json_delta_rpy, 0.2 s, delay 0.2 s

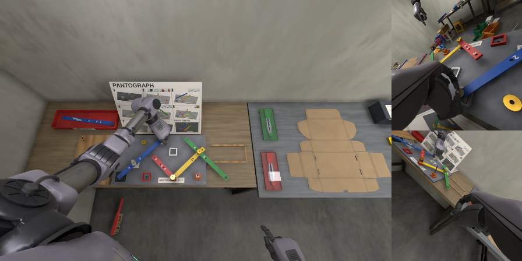R 251 -270 166, 0 0 -100, 70 71 0, 0, tips 33 78 95, 26 110 121, 5 40 64, -11 37 59, -27 36 54. L 370 362 28, 0 0 -100, 17 98 0, 6, tips 15 -31 109, 22 -58 110, 5 -45 63, -12 -43 56, -28 -40 51. Base. Head 35 68. Camera 207 33 939, 31 22 -93, 57 -82 0

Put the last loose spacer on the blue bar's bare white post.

{"left": {"position": {"x": 0.1, "y": 0.1, "z": -1.2}, "grip": 0.00}}
